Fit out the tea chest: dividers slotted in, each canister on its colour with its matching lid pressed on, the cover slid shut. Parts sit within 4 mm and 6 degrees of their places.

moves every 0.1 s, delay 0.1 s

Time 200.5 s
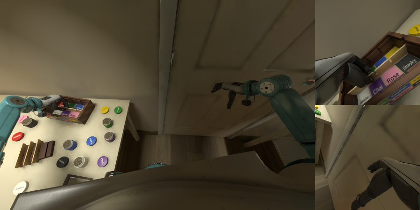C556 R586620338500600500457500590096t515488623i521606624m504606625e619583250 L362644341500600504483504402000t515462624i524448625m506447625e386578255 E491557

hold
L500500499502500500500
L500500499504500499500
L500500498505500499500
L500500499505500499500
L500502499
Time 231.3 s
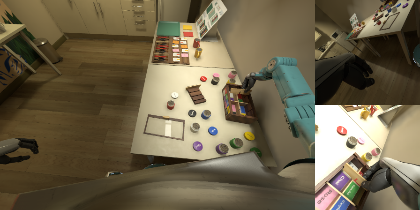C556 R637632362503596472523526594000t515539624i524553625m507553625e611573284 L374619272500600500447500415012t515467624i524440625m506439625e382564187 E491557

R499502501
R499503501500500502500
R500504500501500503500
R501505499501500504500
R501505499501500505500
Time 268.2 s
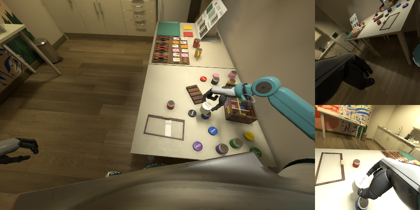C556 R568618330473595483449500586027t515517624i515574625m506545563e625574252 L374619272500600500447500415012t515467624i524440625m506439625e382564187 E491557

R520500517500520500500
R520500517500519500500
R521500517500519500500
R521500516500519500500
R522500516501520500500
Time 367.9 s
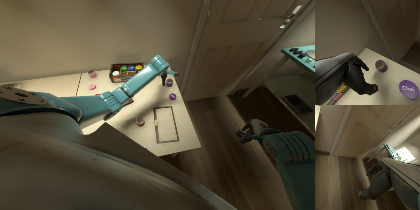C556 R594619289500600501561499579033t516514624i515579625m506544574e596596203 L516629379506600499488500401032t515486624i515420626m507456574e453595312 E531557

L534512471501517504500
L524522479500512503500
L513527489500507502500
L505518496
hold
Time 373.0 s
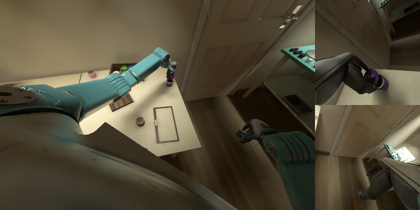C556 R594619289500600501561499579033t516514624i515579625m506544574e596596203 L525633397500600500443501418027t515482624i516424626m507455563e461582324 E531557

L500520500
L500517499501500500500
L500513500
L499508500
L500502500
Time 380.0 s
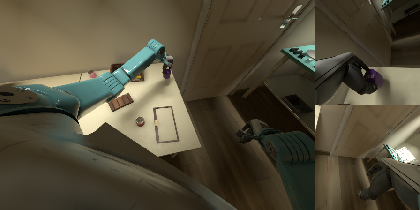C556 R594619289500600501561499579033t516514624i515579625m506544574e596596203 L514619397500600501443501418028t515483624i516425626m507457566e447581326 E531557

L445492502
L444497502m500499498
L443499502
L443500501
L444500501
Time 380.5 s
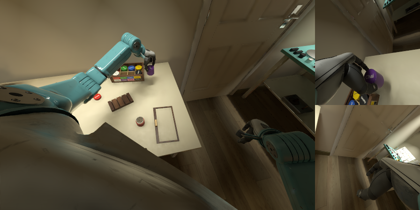C556 R594619289500600501561499579033t516514624i515579625m506544574e596596203 L485616398500600501443501418028t515483624i516425626m507456563e425580322 E531557

L444500502
L444500502
L444501501
L444500501
L444500502
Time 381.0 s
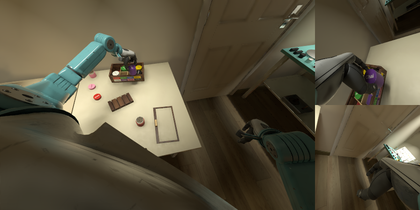C556 R594619289500600501561499579033t516514624i515579625m506544574e596596203 L459616399500600501443501418028t515483624i516425626m507456563e410575317 E531557

L444500502
L444500501499499501500
L444500501
L444500501
L451504501
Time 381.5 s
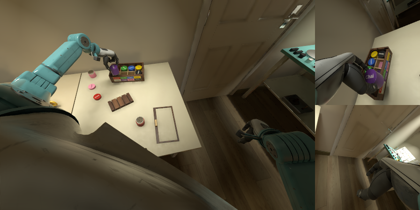C556 R594619289500600501561499579033t516514624i515579625m506544574e596596203 L426616400500600500443500418028t515483624i516425626m507456563e398568311 E531557

L464511501
L479513500
hold
L498501500
L500500500
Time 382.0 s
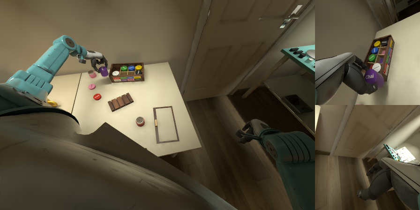C556 R594619289500600501561499579033t516514624i515579625m506544574e596596203 L413620401500600500443500418028t515483624i516425626m507456563e398568311 E531557

hold
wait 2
B499500499
B498501497
B497503495
B496504493
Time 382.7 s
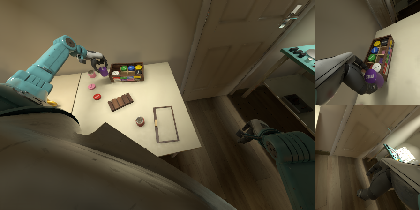C556 R594619289500600501561499579033t516514624i515579625m506544574e595596203 L413620401499600500443499418028t515483624i516425626m507456563e398568312 E531557

B495505491
B494505490
B493506489
B493507488
B492507487
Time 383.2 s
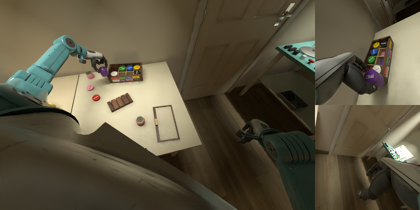C556 R594619289500600501561499579033t516514624i515579625m506544574e595596202 L413620401499600500443499418028t515483624i516425626m507456563e398568312 E531557

Lt502487498i500513498m500499500 B492507487
B493506487
L500500500501500499500 B493506488
B493506489
L500500500500500500500 B494506490
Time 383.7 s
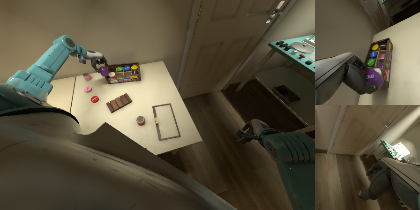C556 R594619289500600501561499579033t516514624i515579625m506544574e596596203 L413620401500600500443500418028t516483624i514425625m507455563e398568311 E531557

B495505491
B496504493
B497502495
B498501497
hold
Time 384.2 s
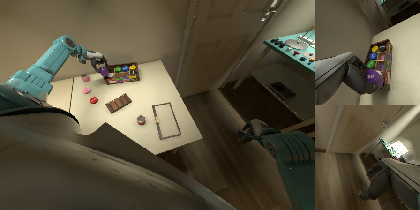C556 R594619289500600501561499579033t516514624i515579625m506544574e596596203 L413620401500600500443500418028t516483624i514425625m507455563e399568311 E531557

B499501499
B498502497
Lt500487498i502513498 B497503495
B496503493
B495504492
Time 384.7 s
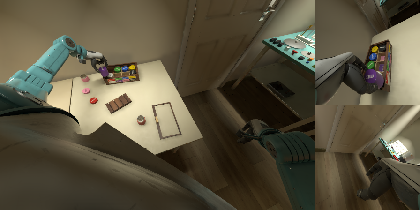C556 R594619289500600501561499579033t516514624i515579625m506544574e596596202 L413620401500600500443500418028t516483624i515425626m507455563e398568312 E531557

B494505490
B494506489
B493507488
B492507488
B492507488
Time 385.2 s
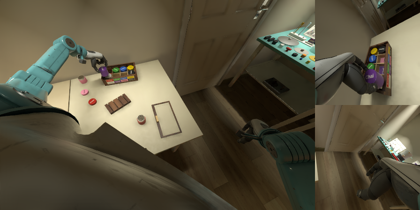C556 R594619289500600501561499579033t516514624i515579625m506544574e595596202 L413620401500600500443500418028t516483624i515425626m507455563e398568312 E531557

B493506488
B493506488
B493506488
B494506489
B495505491
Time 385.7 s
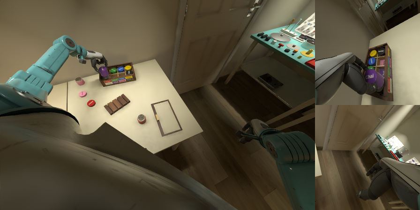C556 R594619289500600501561499579033t516514624i515579625m506544574e595596202 L413620401500600500443500418028t516483624i515425626m507455563e398568312 E531557

B495504493
Lt499487498 B496503494
B498502496
hold
B499501499
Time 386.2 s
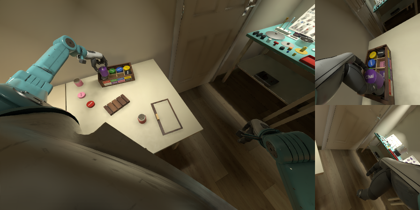C556 R594619289500600501561499579033t516514624i515579625m506544574e596596203 L413620401500600500443500418028t514483624i515425626m507455563e399568312 E531557

B498501497
B497502495
B496504493
B495505492
B494506490
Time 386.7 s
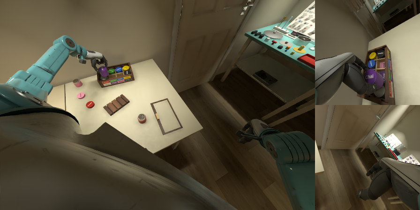C556 R594619289500600501561499579033t516514624i515579625m506544574e595596202 L413620401500600500443500418028t514483624i515425626m507455563e398568312 E531557

B493506489
Lt502487498 B493506488
B493506487
B493507487
B493507488
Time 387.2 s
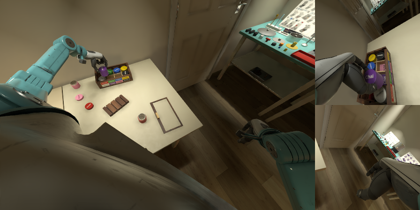C556 R594619289500600501561499579033t516514624i515579625m506544574e596596203 L413620401500600500443500418028t514483624i515425626m507455563e398568312 E531557

B493506489
B494505490
B495504492
B496503494
B497502496
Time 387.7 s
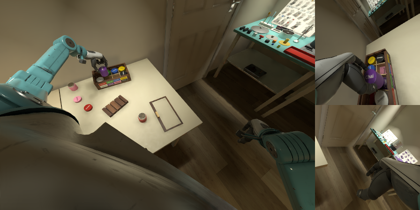C556 R594619289500600501561499579033t516514624i515579625m506544574e596596202 L413620401500600500443500418028t515483624i515425626m507455563e398568312 E531557

hold
hold
hold
L501503503
L502505505500501500500
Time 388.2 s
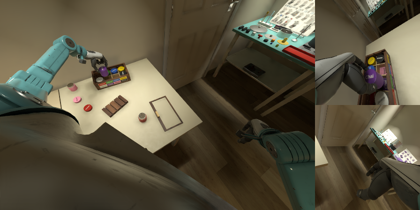C556 R594619289500600501561499579033t516514624i515579625m506544574e596596203 L413620401500600500443500418028t515483624i515425626m507455563e399568312 E531557

L502504504
hold
hold
L500500500
hold
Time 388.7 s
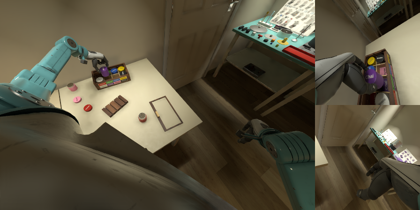C556 R594619289500600501561499579033t516514624i515579625m506544574e596596203 L414621402500600500442500418028t515483624i515425626m507455563e400568313 E531557

L500506500
L499515501499499499500
L499522501
L500523500
L501524499
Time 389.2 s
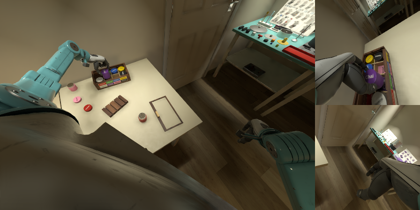C556 R594619289500600501561499579033t516514624i515579625m506544574e596596203 L414629402501600499443500418028t515483624i515425626m507455563e404571314 E531557

L500525499
L500525500
L500520500
L500513500
hold
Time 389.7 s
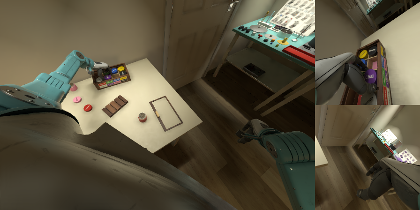C556 R594619289500600501561499579033t516514624i515579625m506544574e596596203 L414640402501600499443500418028t515483624i515425626m507455563e409575317 E531557

hold
hold
L500503499499500500500t502490499i501510499
Lt500497500i500503500
Lt500501500i500499500
Li500498500
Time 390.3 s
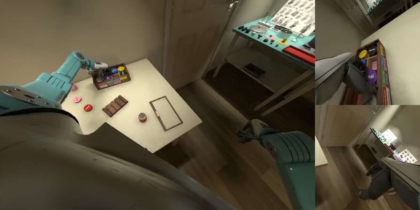C556 R594619289500600501561499579033t516514624i515579625m506544574e596596203 L414640402501600500443501418030t515485624i515425626m507455563e409575317 E531557

Lt500501500i500497500
L500502500t500502500i500497500
Lt500503500i500495500
Li500495500
L500502499i500495500
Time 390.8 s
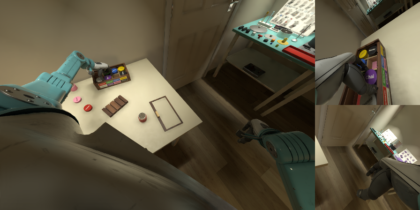C556 R594619289500600501561499579033t516514624i515579625m506544574e596596203 L414640402501600499443500418034t515487624i515420625m507455563e410575317 E531557

Lt499502500i500498500
L500499499t500503500i500501500
L499485499
L498471499
L494469495500497500500t501501500i500499500m500501502
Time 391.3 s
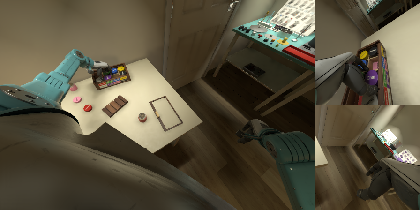C556 R594619289500600501561499579033t516514624i515579625m506544574e596596203 L413634402501600499443500418037t514489624i515420625m507455563e406573315 E531557

L488478489500493500500t500498500i500499500m500501505
L478489481500488500500t500498500m500502507
L471496474500485500500i500501500m500501507
L467500471500483500500m500500506
L467501471500482500500m500500504
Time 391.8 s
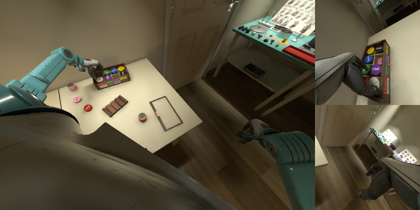C556 R594619289500600501561499579033t516514624i515579625m506544574e596596203 L402628392500600500462500407035t515488624i515420625m507457571e392570300 E531557

L467501471500482500500
L466500470500482500500
L466501470500482500500m500500501
L466501470499481500500
L466500471499481501500
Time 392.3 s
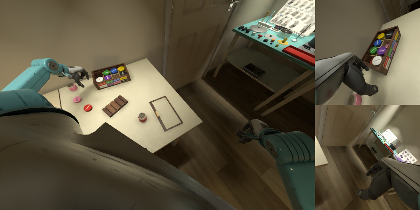C556 R594619289500600501561499579033t516514624i515579625m506544574e596596203 L384628377501600500495500400034t515488624i515420625m507457574e385572282 E531557

L467501471500482501500e496502471
L467508471500483501500
L469515473500484500500
L479523481499488500500
L489527490499493501500
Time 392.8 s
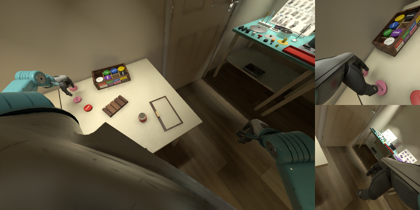C556 R594619289500600501561499579033t516514624i515579625m506544574e596596203 L368634364501600500524500403034t515487624i515420625m507457574e385575270 E531557

L496519497
L499508499
hold
hold
hold
L500514500t500504500i500495500
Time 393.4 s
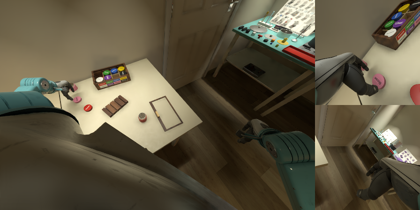C556 R594619289500600501561499579033t516514624i515579625m506544574e596596203 L367638363500600500526500403034t515487624i515420625m507457574e386577270 E531557

L500527500501500499500
L500531500i500495500
L500526501
L501515501
L500505500
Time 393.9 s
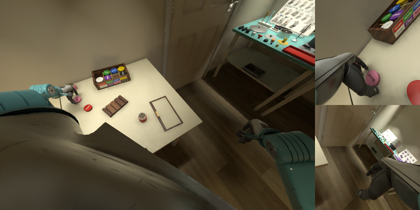C556 R594619289500600501561499579033t516514624i515579625m506544574e596596203 L367651363501600500526500403041t514491624i515415625m507457574e390581273 E531557

hold
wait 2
Lt501494500i500505500
hold
Li500505500
Lt500496500i500505500
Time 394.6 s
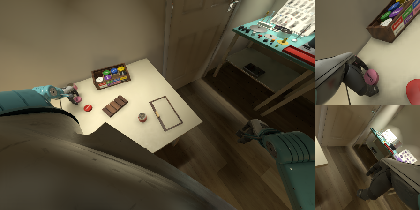C556 R594619289500600501561499579033t516514624i515579625m506544574e596596203 L367651363501600500526500403034t515487624i515418625m507457574e390581273 E531557

Li500505500
Lt500497500i500505500
Lt500497500i500505500
Lt500498500i500503500
Lt500491499i501509499m500500498
Lt501484497i502515497m500500497
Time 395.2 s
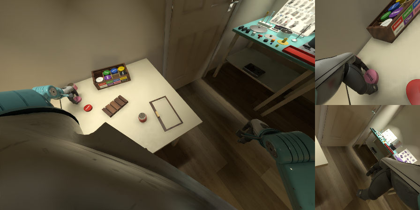C556 R594619289500600501561499579033t516514624i515579625m506544574e596596203 L367651363501600501526500403030t515484624i515423626m507457574e390581273 E531557

L500493500t501483497i502517497m500500497
L500480500t502482497i502518497m500500497
L499465503500499500500m500500497
L496454506500497500500m500500497
L490454514500492500500t501482497m500500497
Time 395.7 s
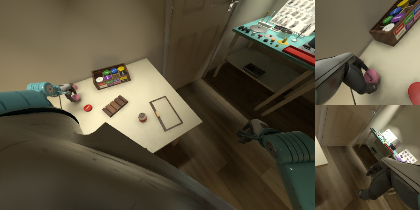C556 R594619289500600501561499579033t516514624i515579625m506544574e596596203 L367641363501600501527500404027t515483624i515425626m507457569e386577271 E531557

L484464523500486500500
L481478531500482500500m500500497
L479490532500481500500
L478497532500481500500m500500497
L478500532500481500500
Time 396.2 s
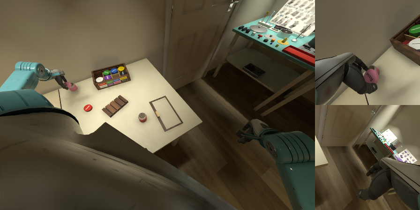C556 R594619289500600501562499579033t516514624i515579625m506544574e596596203 L358627377501600501552500415027t515482624i515425626m507457565e387573287 E531557

L481504529500483500500
L485511522500487501500t502482497m500499499
L491512513500492501500
L496507506
L499502502501499501500
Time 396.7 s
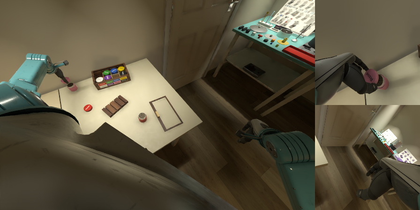C556 R594619289500600501562499579033t516514624i515579625m506544574e596596203 L351631388501600500570499429027t515482624i515425626m507456563e393570303 E531557

hold
hold
L501509499499500501500
L501517499
L501522500
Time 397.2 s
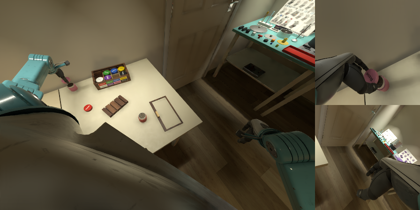C556 R594619289500600501561499579033t516514624i515579625m506544574e596596203 L351633388500600500571500429027t515482624i515425626m507456563e395571304 E531557

L501521500500500501500
L501518500
L500513500
L500507500
hold
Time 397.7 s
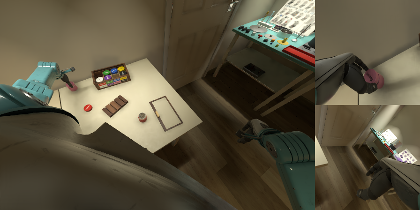C556 R594619289500600501561499579033t516514624i515579625m506544574e596596203 L351642388499600500571501429027t515482624i515425626m507456563e399573308 E531557

hold
Lt501487498i501513498m500499500
Lt500496499i500505499m500499500
Lt500501500i500499500m500501500
Lt500501500i500499500m500501500
Lt500501500i500498500
Lt500502500i500498500
Lt500505500i500494500m500500502
Lt500505500m500501506
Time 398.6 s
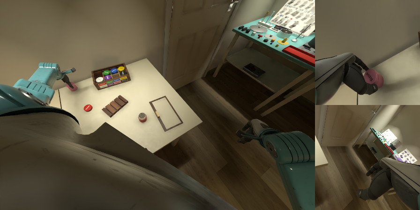C556 R594619289500600501561499579033t516514624i515579625m506544574e596596203 L351642388499600500571501429032t515485624i515421626m507456563e399573308 E531557

Lm500500506
Li500499500m500500506
L500498500m500500506
L499489500
L500481499
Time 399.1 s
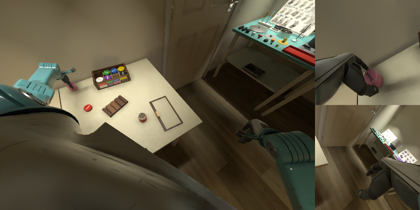C556 R594619289500600501561499579033t516514624i515579625m506544574e596596203 L351642388499600500571501429038t515490624i515417626m507457572e398573307 E531557

L507485494
L513496487500500499500e485502474
L515504484
L513507486
L509508492
